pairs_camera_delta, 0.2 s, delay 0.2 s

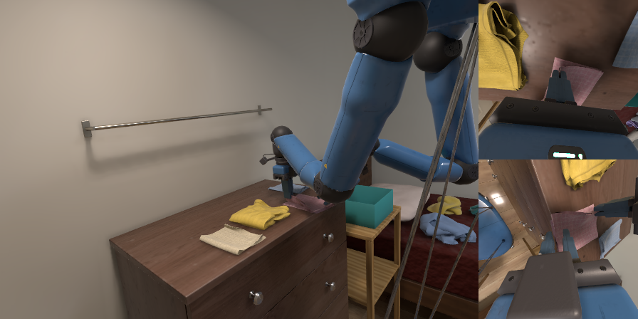R 289 131 907, -39 79 48, -54 -61 57, 20. L 186 132 1010, 15 96 22, 69 -26 67, 2. Base. Camera 558, -10 -98 -18

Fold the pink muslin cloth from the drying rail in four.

R: position x=+0 y=+0 z=+0 | L: position x=+1 y=+3 z=+5 rotation rx=-1.3 ry=-0.3 rz=+1.5 grip=-2 | base forward=+0 left=+0 turn_left=+0.0
